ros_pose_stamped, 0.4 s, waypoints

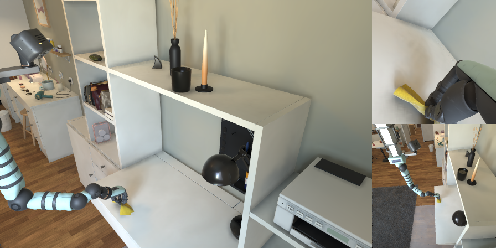R 435 -127 51, 21 -8 -97, 93 32 18, 0, tips 14 37 126, 21 49 125, 5 48 125, -11 47 122, -28 48 110. Base. Camera -12 -1134 1056, 61 65 -45, 73 -68 0
pose: {position: {x: 0.4351, y: -0.1269, z: 0.0508}, orientation: {x: 0.583, y: 0.804, z: 0.032, w: 0.109}}
gripper: {position: 0.0000}
thumb: {thumb_x: 0.0139, thumb_y: 0.0366, thumb_z: 0.1255}
index: {index_x: 0.0205, index_y: 0.0486, index_z: 0.1249}
middle: {middle_x: 0.0050, middle_y: 0.0484, middle_z: 0.1253}
ring: {ring_x: -0.0108, ring_y: 0.0473, ring_z: 0.1220}
little: {little_x: -0.0283, little_y: 0.0481, little_z: 0.1095}
base: {forward: 0.0000, left: 0.0000, turn_left: 0.000}

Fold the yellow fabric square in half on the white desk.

pose: {position: {x: 0.4189, y: -0.1220, z: 0.0220}, orientation: {x: 0.609, y: 0.788, z: 0.070, w: 0.058}}
thumb: {thumb_x: 0.0156, thumb_y: 0.0516, thumb_z: 0.1209}
index: {index_x: 0.0197, index_y: 0.0432, index_z: 0.1226}
middle: {middle_x: 0.0050, middle_y: 0.0450, middle_z: 0.1236}
ring: {ring_x: -0.0103, ring_y: 0.0473, ring_z: 0.1220}
little: {little_x: -0.0283, little_y: 0.0480, little_z: 0.1095}
base: {forward: -0.0001, left: 0.0000, turn_left: 0.000}
